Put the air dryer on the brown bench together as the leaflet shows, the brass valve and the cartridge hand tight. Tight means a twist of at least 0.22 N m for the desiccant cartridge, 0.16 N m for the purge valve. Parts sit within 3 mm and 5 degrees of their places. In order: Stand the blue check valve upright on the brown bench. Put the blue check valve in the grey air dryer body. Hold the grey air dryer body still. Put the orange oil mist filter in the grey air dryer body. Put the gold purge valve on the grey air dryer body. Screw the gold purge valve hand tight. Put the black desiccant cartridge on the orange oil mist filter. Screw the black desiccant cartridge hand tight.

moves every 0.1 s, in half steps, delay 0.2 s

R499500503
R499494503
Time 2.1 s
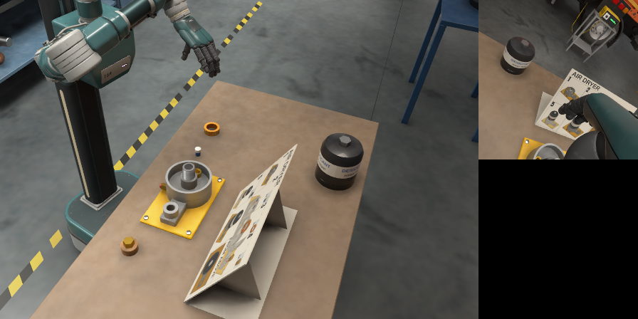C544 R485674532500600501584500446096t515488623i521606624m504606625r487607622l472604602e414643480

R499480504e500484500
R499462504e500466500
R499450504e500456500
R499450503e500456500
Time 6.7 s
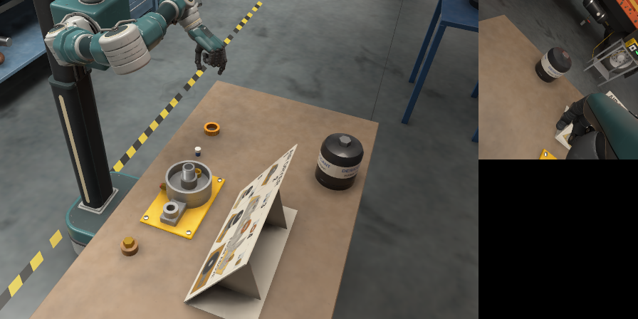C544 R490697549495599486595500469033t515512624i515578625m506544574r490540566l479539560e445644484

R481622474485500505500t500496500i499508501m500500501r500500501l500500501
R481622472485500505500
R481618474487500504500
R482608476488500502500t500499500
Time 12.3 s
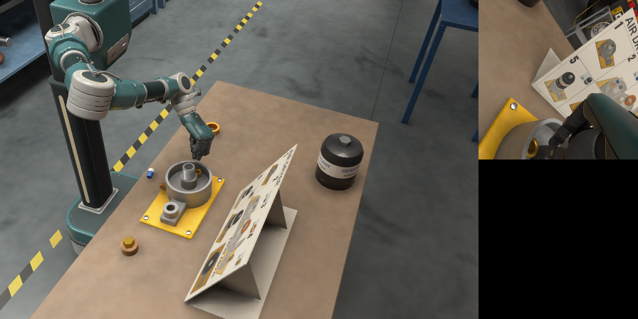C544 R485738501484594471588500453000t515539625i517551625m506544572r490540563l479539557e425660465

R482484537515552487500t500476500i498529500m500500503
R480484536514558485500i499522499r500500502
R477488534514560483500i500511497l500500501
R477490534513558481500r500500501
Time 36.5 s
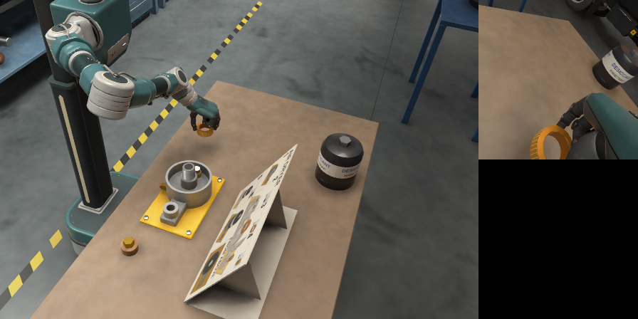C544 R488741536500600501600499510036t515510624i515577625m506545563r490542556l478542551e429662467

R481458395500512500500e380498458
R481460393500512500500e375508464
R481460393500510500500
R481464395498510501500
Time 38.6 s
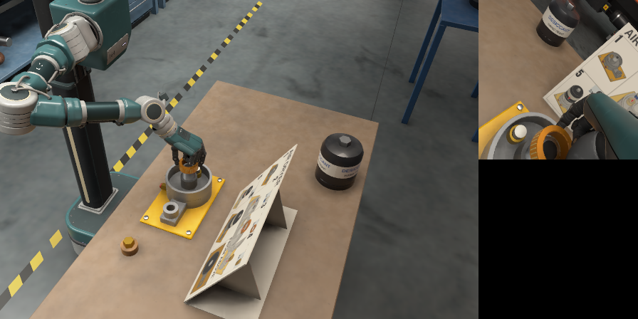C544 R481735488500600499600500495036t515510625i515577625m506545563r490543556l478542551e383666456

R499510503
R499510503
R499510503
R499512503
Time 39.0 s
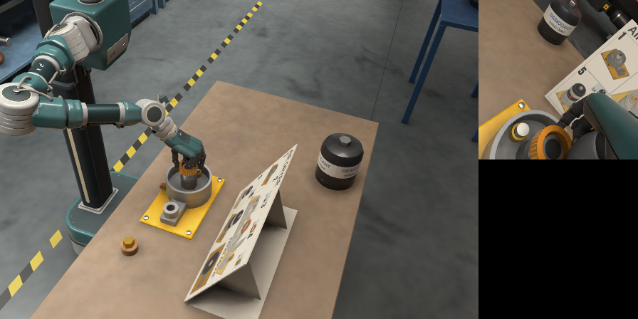C544 R480737488500600499600500495036t515510625i515577625m506545563r490543556l478542551e383666455

R499512503
R499510503
R499510503
R499510503
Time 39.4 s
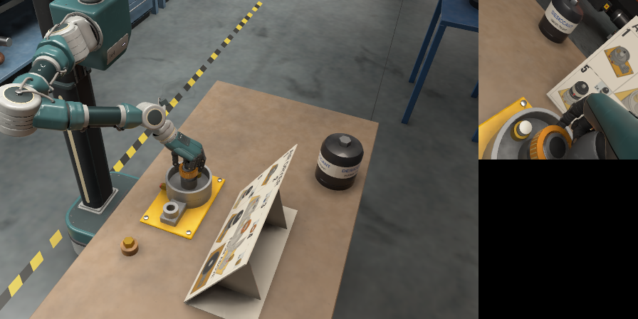C544 R481740488500600499600500495036t515510625i515577625m506545563r490543556l478542551e384667455

R499510503
R499510503
R499510503
R499510503
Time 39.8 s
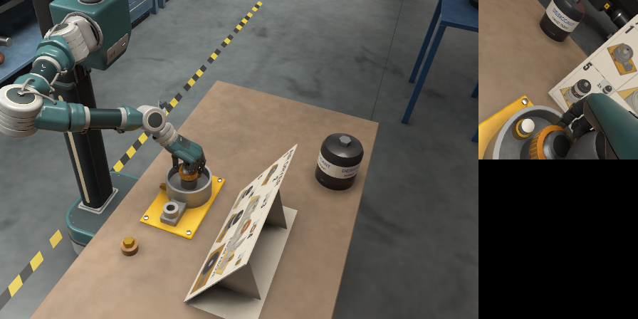C544 R481742488500600499600500495036t515510625i515577625m506545563r490543556l478542551e385667455

R499508503
R499504503
R499498503
hold
hold
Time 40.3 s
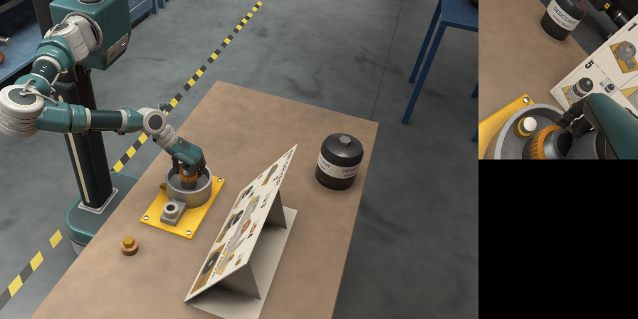C544 R481743488500600499600500495036t515510625i515577625m506545563r490543556l478542551e385667455

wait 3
Rt500510499i501490499
R499500503500502500500t500502500i500498500
R499498503t500499500i500501500e496510499
R499494503500498500500t500499500i500501500
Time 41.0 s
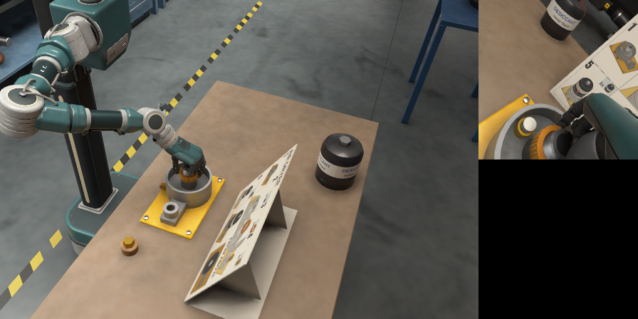C544 R481743488500600499600500494037t515510624i515578626m506545563r490543556l478542551e385667455

R496482501500500500500t500498500i500502500
R494470494499506498500t500498500i500502500
R481476474499516498500t500496500i500507500m500499503r500499502l500499501
R466488452500530500500t500498500i500506500m500500506r500496504l500500503
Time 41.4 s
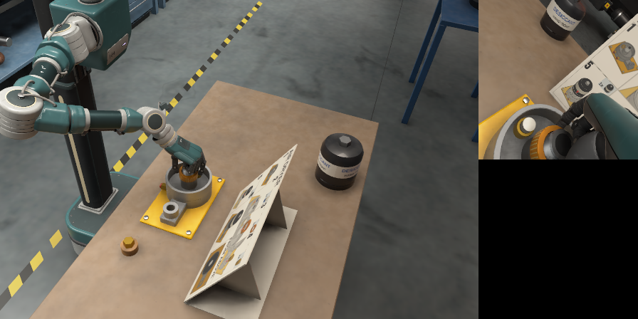C544 R480740488500600500600500493040t515507625i515581626m506545563r490543556l478542551e383668455

R449502426500548500500t500501500m500500506r500499505l500499504
R438510409500562500500m500500506r500499503l501497504
R433516400501574502500m500499505r500501504l501498505
R432516398501580502500
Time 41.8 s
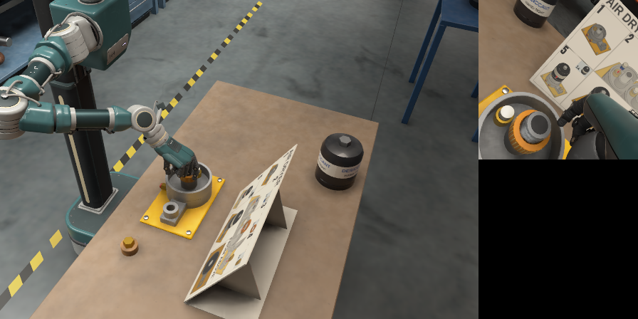C544 R472739475501600500594499467044t515506625i515586626m506544569r490541560l478541555e370671457

R432518398498582501500m500500502r500500503
R432518398498580501500l500500501
R435516401498574501500r500500502
R440514408498564501500r500499501
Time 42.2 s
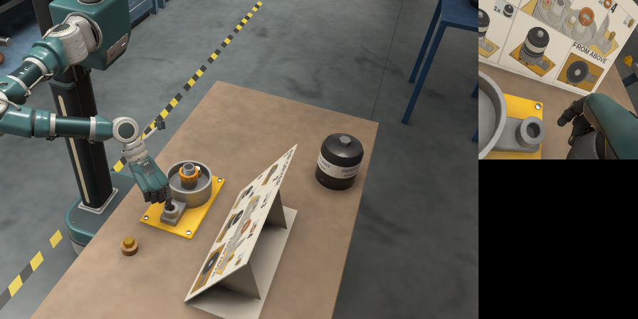C544 R457743453500600501560500420043t515507625i515586626m506543574r490541564l479539559e361673459

R450512428499546503500r500499501
R465508450501530502500
R481502474498516501500
hold
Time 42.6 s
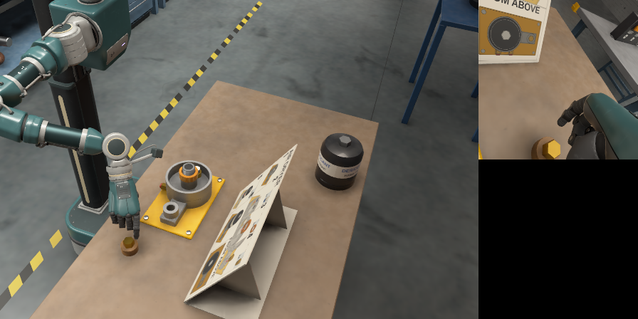C544 R445746435500600501523501403043t515507625i515586626m506544574r490540566l478539559e359673460

hold
hold
R496514501500502500500t500504500i500496500
R493528498
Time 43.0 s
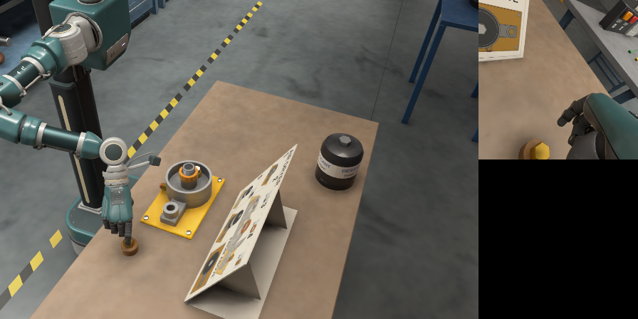C544 R444747432500600500518500402043t515507625i515586626m506544574r490540566l478539559e359673460

R496540499500504500500i500496500
R498544501t500503500i500495500
R499538503t500503500
R496528501t500503500i500495500
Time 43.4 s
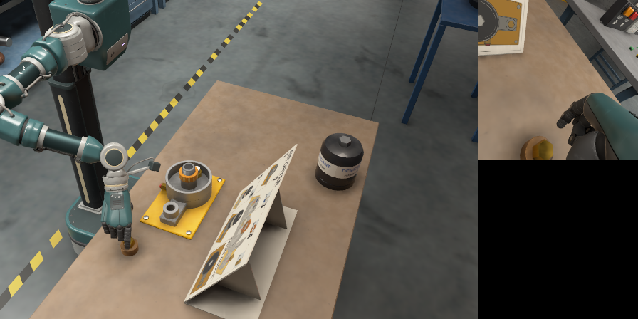C544 R443753432500600500516500401037t515511625i515582626m506544574r490540566l478539559e362673459

R499514503t500503500i500495500
Rt500504500i500495500
Rt500504500i500494500
Rt500504500i500494500
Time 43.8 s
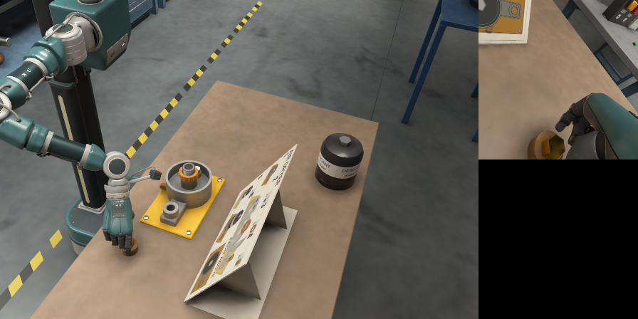C544 R443759432500600500516500401029t515515625i515575626m506544574r490540566l478539559e364673459

Rt500504500i500494500
Rt500505500i500494500
Rt500505500i500494500
Rt500505500i500499500
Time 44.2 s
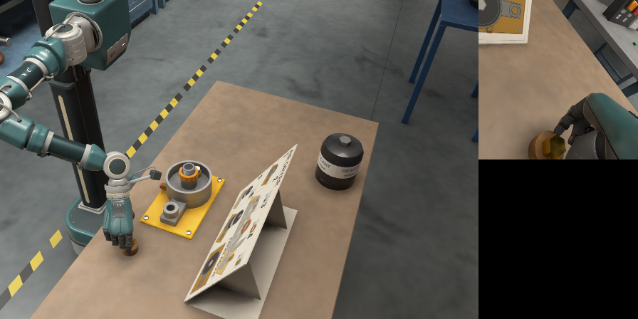C544 R443759432500600500516500401020t515520625i515568626m506544574r490540566l478539559e364673459

Rt500505500i500499499
Rt500505500
Rt500505500
Rt500505499i500493499
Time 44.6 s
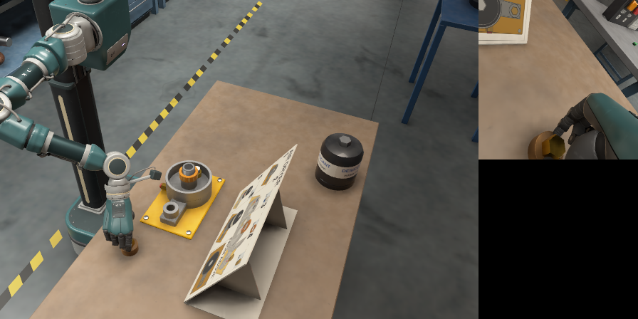C544 R443759432500600500516500401015t515526625i515568625m506544574r490540566l478539559e364673459

Rt501507498i501491498m500500498r500500498l501500499
Rm500500497r500500497l501501498
Rt500508498i501490498m500500497
Rt500509498i501490498m500500497r500501497l500500498
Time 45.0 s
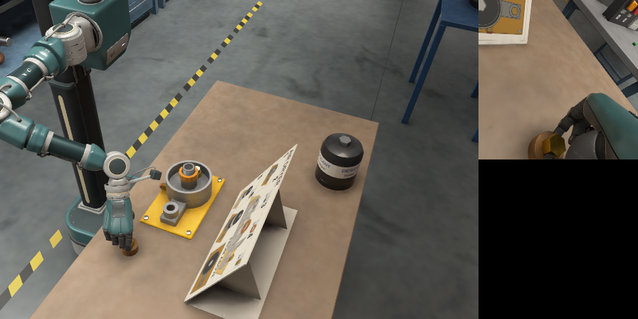C544 R443759432500600500516500401012t516527624i515565625m506544572r490540564l479540558e364673459

R499496503t500511497i501489497m500500497l500500498
R499478503t501512497i502488497m500500497r500501498l500500498
R501458504t501514496i502487496r500501498l500501498
R508450512500490500500
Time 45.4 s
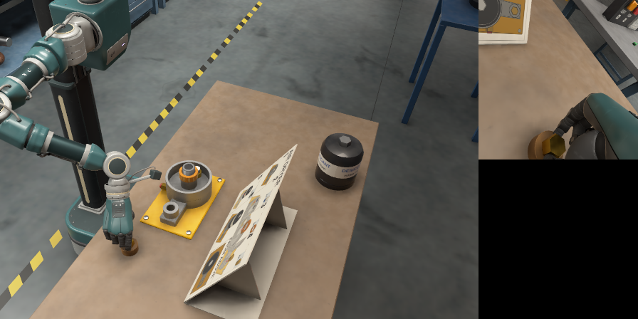C544 R443756432500600500516500401012t515528624i515565625m506544568r490541561l479540555e363673459

R519454521500478500500t501515496i502485496m500500498r500501498l500501498
R535458537500460500500t501516495i502484495r500501498
R546458553500444500500t502517495i503483495m500501498
R549462556499436498500t502518495i503481494m500501498r499500498l500500499
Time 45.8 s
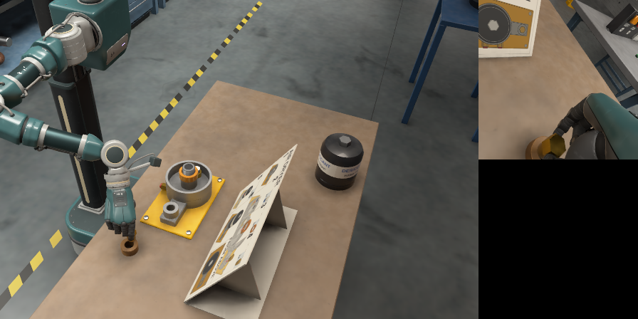C544 R447748436500600500532500405011t515528624i515565625m506544566r490542559l478541553e359673460

R549466556501436497500t502519494i503480493
R549470556502436499500
R551472555500436500500t502520494m500500499r500501499l500501499
R549480556499440498500
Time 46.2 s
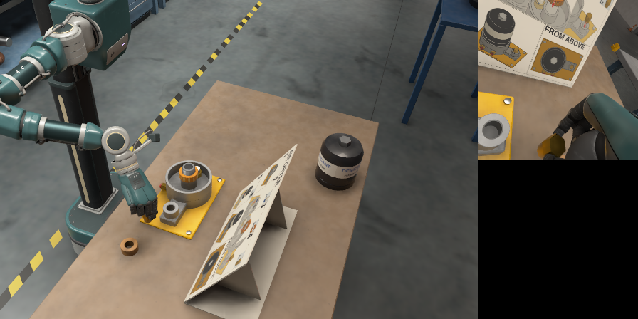C544 R460740449500600500576501435011t515528624i515564625m506545564r489542557l478541552e359672460

R547490555501444497500
R534506542502456499500
R520518525500472500500
R508516512500486500500
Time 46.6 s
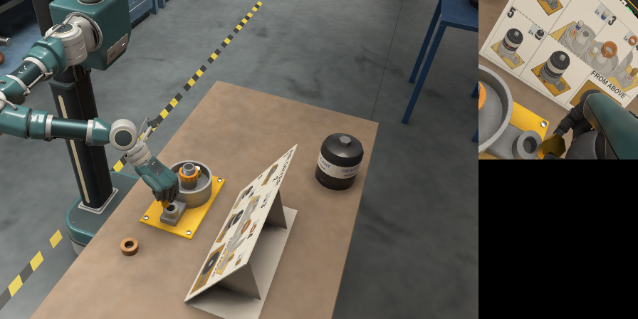C544 R469739459500600500594500467011t515528624i515564625m506545563r490543556l478542551e364672458

R502506506
hold
hold
R499498503499500498500
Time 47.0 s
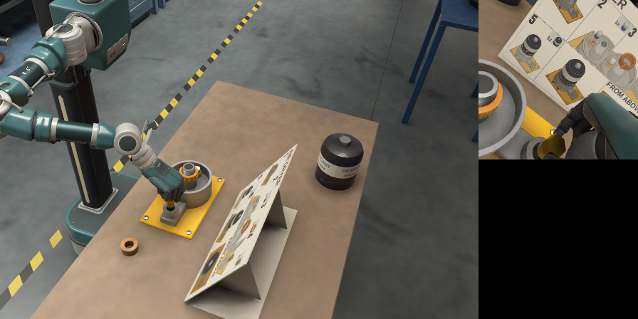C544 R469741459500600500595500470011t515528624i515564625m506545563r490543556l478542551e366672458

R499502503499500496500
R497508503499500496500
R497510503499500496500
R497510503497500497500
R499508503
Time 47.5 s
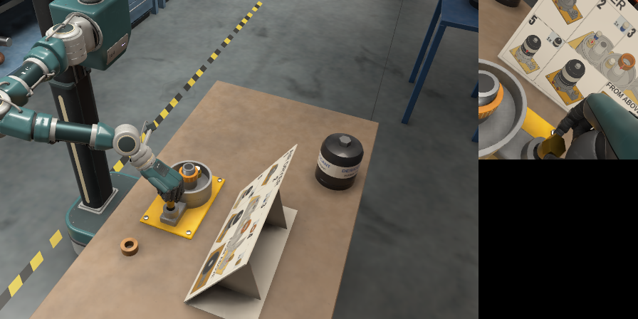C544 R469743459502600500595498470011t515528624i515564625m506545563r490543556l478542551e365672458

R499510503
R499510504
R499510504
R499508503
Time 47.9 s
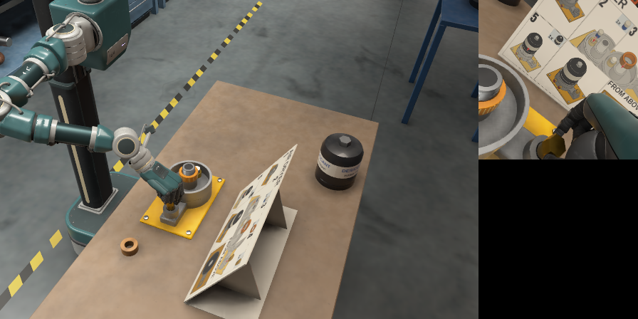C544 R469745459503600499595497470011t515528624i515564625m506545563r490543556l478542551e365672458

R499508503
R499510503
R499508503
hold
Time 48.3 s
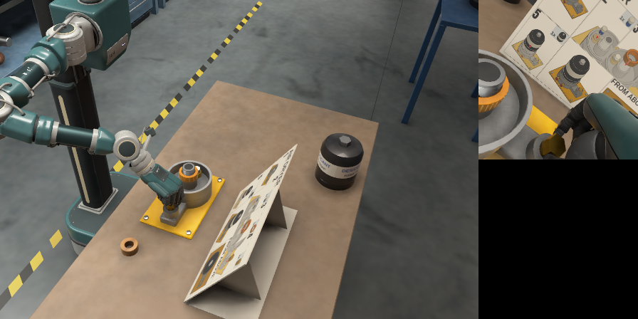C544 R469747460503600499595497470011t515528624i515564625m506545563r490543556l478542551e366673458

R499498503
hold
hold
hold
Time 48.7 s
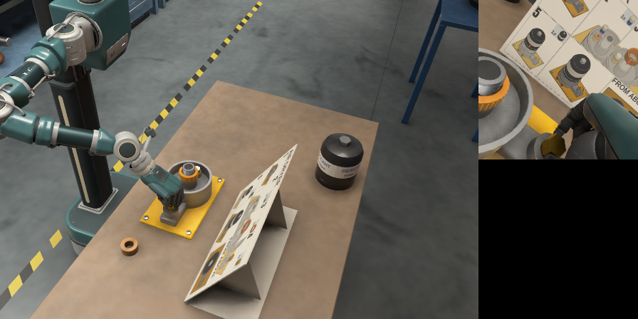C544 R469748459503600499595497470011t515528624i515564625m506545563r490543556l478542551e366673458

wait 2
R499498503503506503500
R499498503504514505500
R499498503502532506500
R499498504501550502500
R499500504500574500500
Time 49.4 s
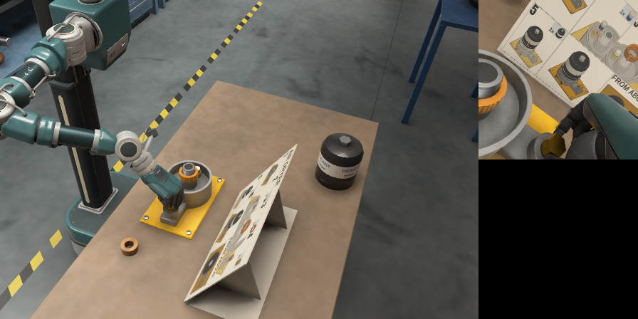C544 R469748459500600500591500459011t515528624i515564625m506545563r490543556l478542551e368673457

R497498503498592501500
R499498503499604503500
R499498503499610503500e603508495
R499498503498612501500
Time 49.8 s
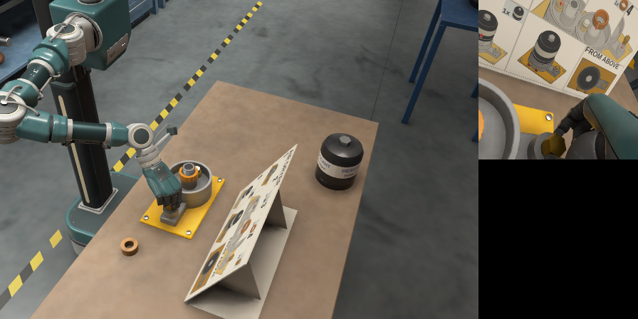C544 R469748459500600501549500413011t515528624i515565625m506545563r490543556l478542551e380674456

R499498503498612501500
R497498503499612503500
R499498503501610502500e583514516
R499496504501576502500
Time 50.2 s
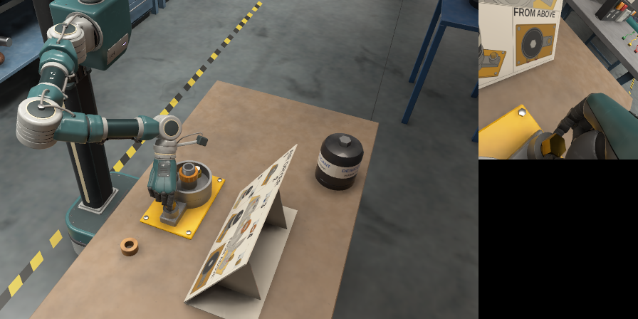C544 R469748460501600500479501402011t515528624i515564625m506545563r490543556l478542551e401677457

hold
hold
R499494503t503517495i503483495m500500499
R499494503500498500500t501507498i501493498
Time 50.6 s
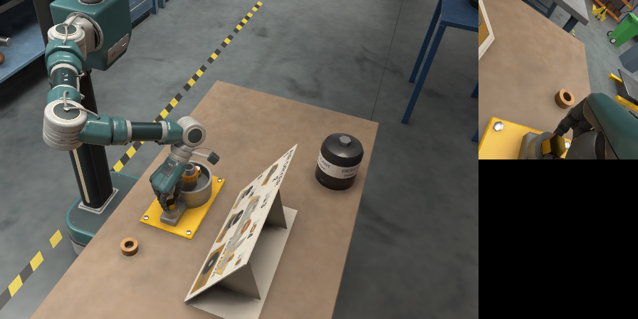C544 R469748460500600500439501420011t515528624i515564625m506545563r490543556l478542551e408678458

R499494503500494500500t499500500i500501500m500500501
R499494503500486500500t499499500m500500501
R499494503500472500500t499498500i500501500
R499498503500454500500t500498500i500501500
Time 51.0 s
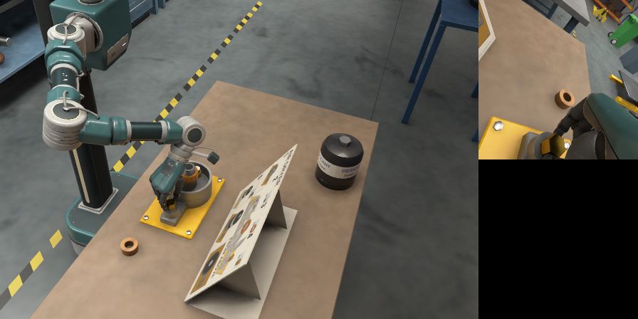C544 R469747460500600501444500417014t515527625i515567626m507545564r490543556l478542551e407678458

R499500503500434500500t500496500i500504500
R499500503500420500500t500491500i500510500m500499505r500498504l500499501
R499500503501412497500m500498507r500499504l501497504
R499498504501410497500t500495500i500505500m500499507r500499503l501497504
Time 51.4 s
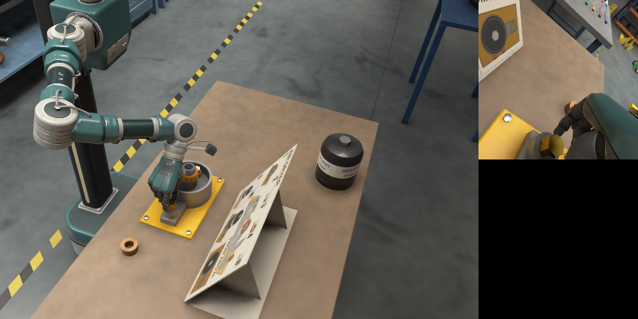C544 R469747460500600500478500402019t515524624i515570626m507545564r490543557l478542551e398676456

R499498504499412498500i500500499m500500505r500498504l501499505
R499500504500412500500i500499500m500501503r500498504
R499500503502412499500m500500502l500501503
R497498503501418497500r500500502l500500502
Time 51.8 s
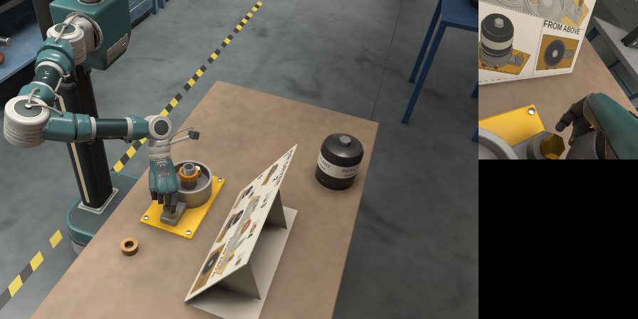C544 R469747460500600500542500409028t515517624i515576625m507543572r490540562l479539557e381674456

R484494509501448497500r500500502
R471492515501480497500
R467494508r500501501
R466498500
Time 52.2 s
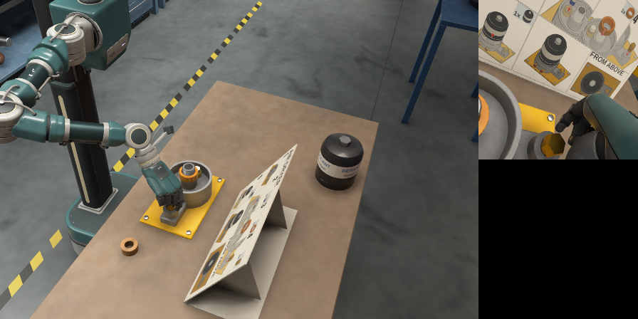C544 R467746461500600500580500440030t515517624i515580626m507543574r490540566l478539559e369673457

R463500508i500492499
R464500524i501490499
R476500545i502487499
R499500557i503486499
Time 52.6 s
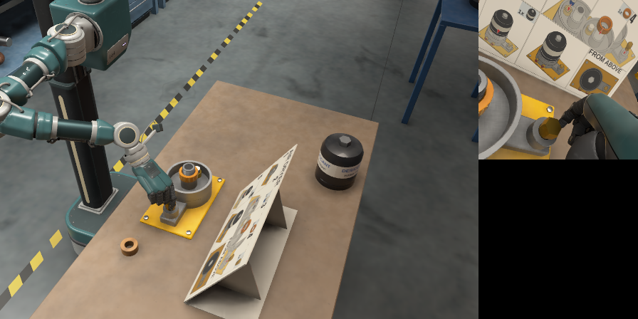C544 R461746461501600500580500439032t515517624i513585625m507543574r490540566l478539559e362672459

R529500545i503492499
R548502518i500501501
R542502487i499505501
R525500465i499505501
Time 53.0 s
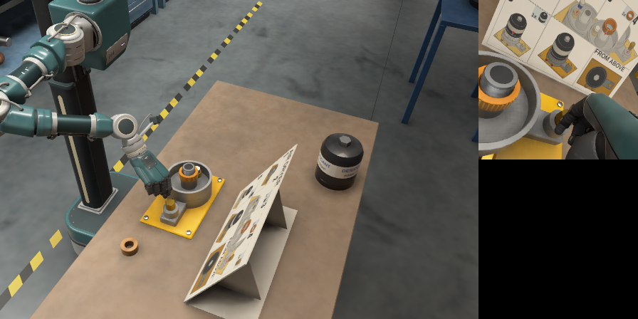C544 R462746470500600500580500440025t515517624i516570624m507543574r490540566l478539559e369673457

R503496461
R487496466
R473498473i498502500
R463500482i498498499
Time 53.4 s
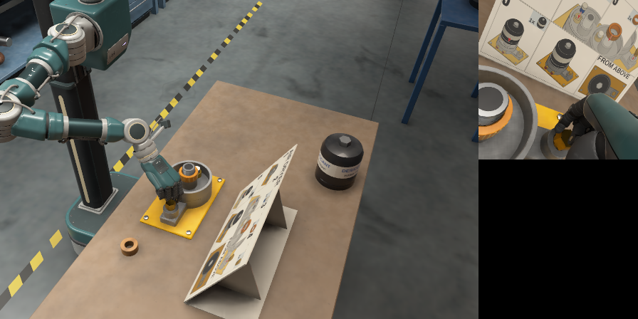C544 R467746463500600501580500440029t515517624i516579626m507543574r490540566l478539559e369673457

R459500504i498494499
R462500525i500491499
R476500545i501489500
R497498558i502489500
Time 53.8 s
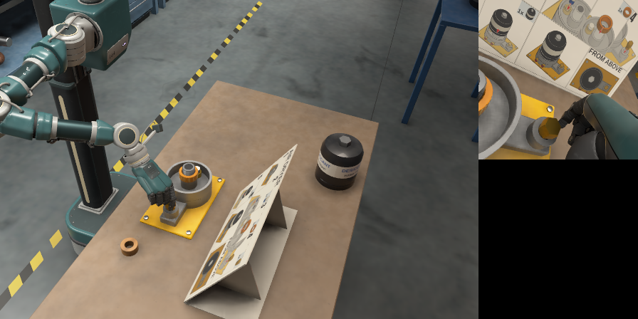C544 R459746462500600500579500439031t515517624i513583625m507543574r490540566l478539559e362672459

R528500548i502492500
R548500520i501499500
R542502487i500503500
R523500466i500504500
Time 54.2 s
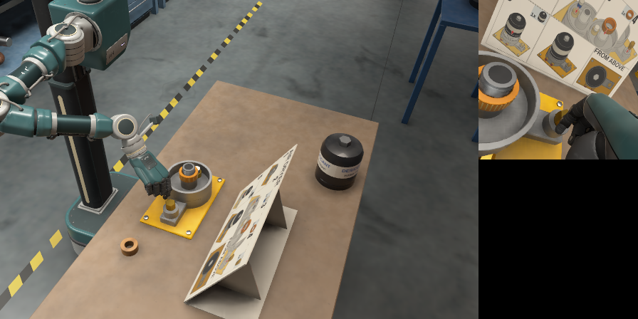C544 R462746470500600500580500439026t515517624i515572625m507543574r490540566l478539559e369673457

R501498464m500500501
R492496467i499504500
R499498471
R514500477
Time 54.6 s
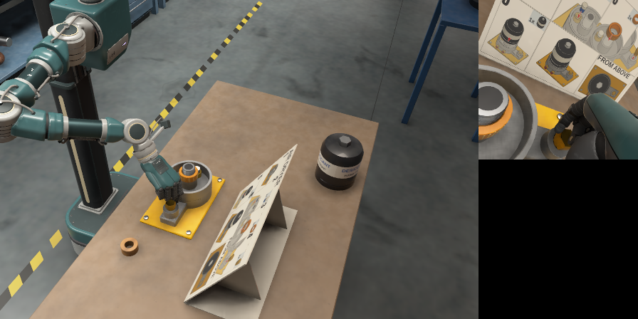C544 R467746464500600501580500440028t515517624i517576625m507543574r490540566l478539559e369673457

R513500489i499498500
R506498500
Ri500499500
hold
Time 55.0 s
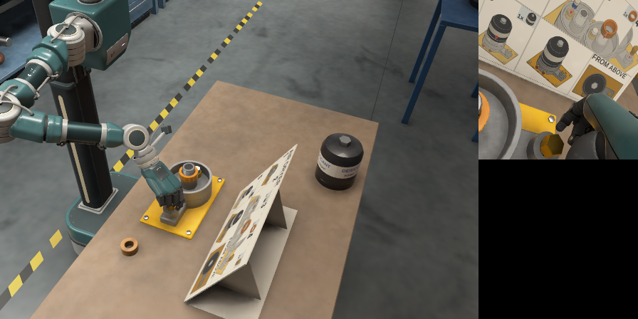C544 R469747460500600501580500439028t515517624i515577625m507543575r490540566l478539559e371674457

R497498503
R486500509
R475500514
R467500508
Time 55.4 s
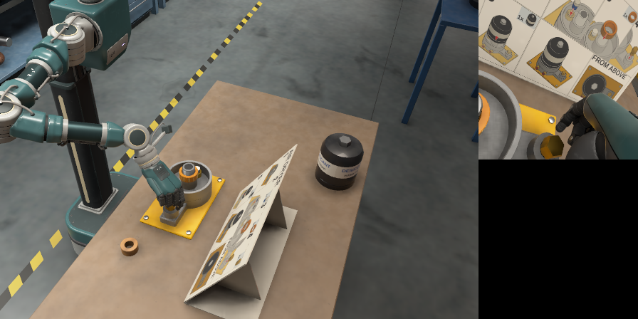C544 R468747460500600501580500439028t515517624i515576625m507543575r490540566l478539559e370673457

R465500501
R463500508i501493500
R465500523i501491500
R476500545i502488500
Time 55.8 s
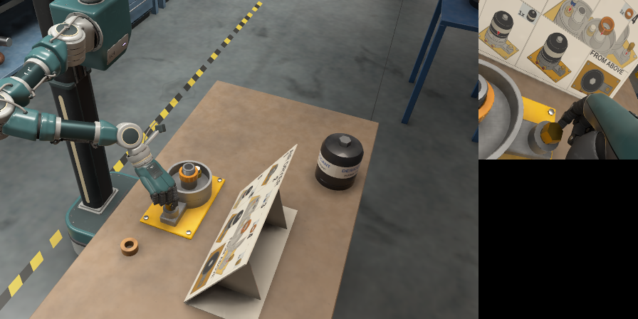C544 R462747461501600500579500439032t515517624i514584625m507543575r490540566l478539559e364672459

R497500558i503487500
R530500549i503489499
R548500520i501499500
R543500489i499504500
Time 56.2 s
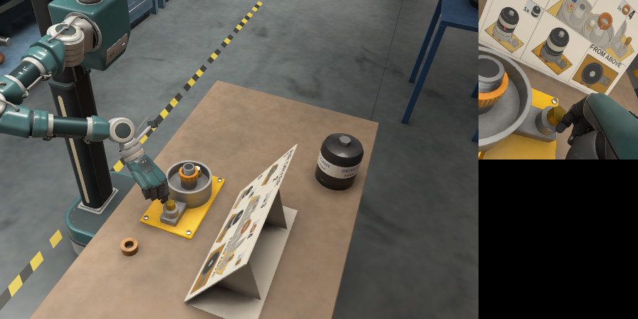C544 R460746469501600500579500439026t515517624i515572625m507543575r490540566l478539559e366673458

R525500465
R503498463i499504500
R485498467
R473500473i499502500
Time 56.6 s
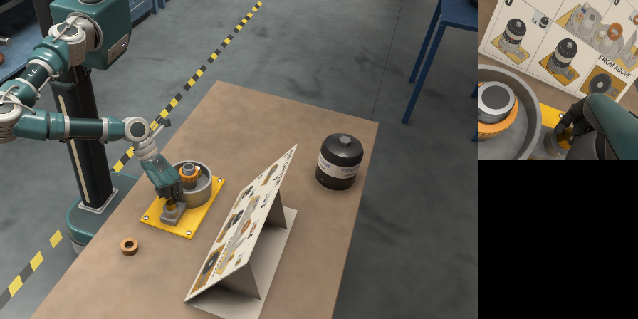C544 R468747465500600501580500440027t515517624i516575625m507543575r490540566l478539559e370674457

R464500484
R461500504i499495500
R463500522i499491500
R476500545i500489500
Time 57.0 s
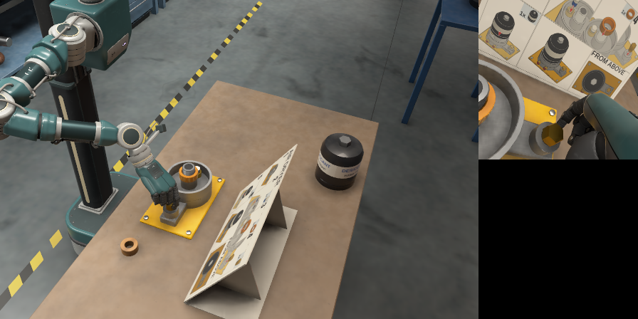C544 R463747460501600501580500440031t515517624i515584625m507543575r490540566l478539559e364672458

R495498558i502487500
R529498552i502489499
R550500524i501497500
R543502489i500503500
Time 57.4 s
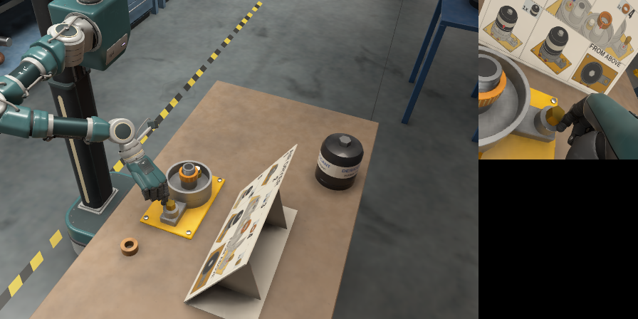C544 R461746469501600500579500439026t515517624i515572625m507543574r490540566l478539559e366673458

R523500466i500504500
R501498462
R485498467i499504500
R473500475
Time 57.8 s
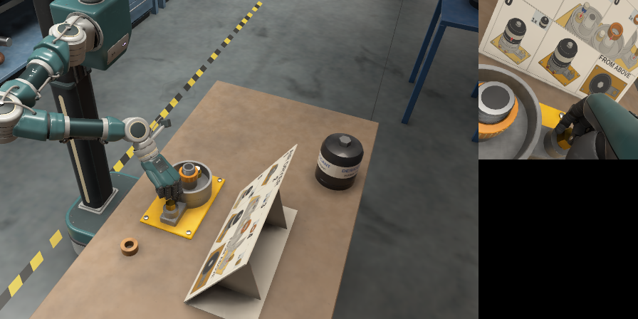C544 R468747465500600501580500440027t515517624i516575625m507543575r490540566l478539559e370674457

R464500484
R459500504i499495500
R461500523i500492500
R476500545i501490500
